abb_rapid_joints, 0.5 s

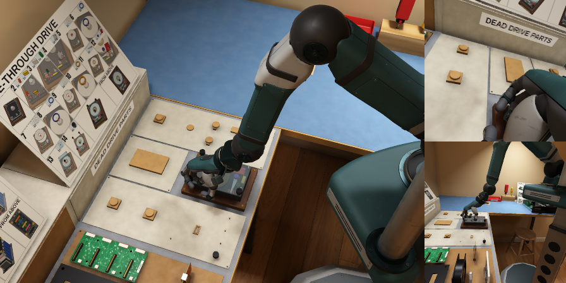R joints -55 50 119 -23 33, 321 431 62, -25 21 -94, 87 49 -12, 14, tips 17 26 106, 17 68 108, 6 43 74. Torso joints 740. Base. Camera -339 606 1145, 59 -19 -79, -31 -95 0
MoveAbsJ [-55.2,50.1,119.0,-23.4,32.9], vmax, fine, tool0;
g_MoveTo 14.4;
Set_thumb [17.1,26.1,106.3];
Set_index [17.1,67.8,107.6];
Set_middle [5.8,43.3,73.7];
Set_torso [740.4];
Set_base [0.0,0.0,0.0];

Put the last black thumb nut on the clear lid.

MoveAbsJ [-62.9,50.5,124.1,-30.3,18.4], vmax, fine, tool0;
g_MoveTo 14.8;
Set_thumb [17.0,26.1,106.1];
Set_index [16.9,67.5,107.5];
Set_middle [5.7,43.9,73.3];
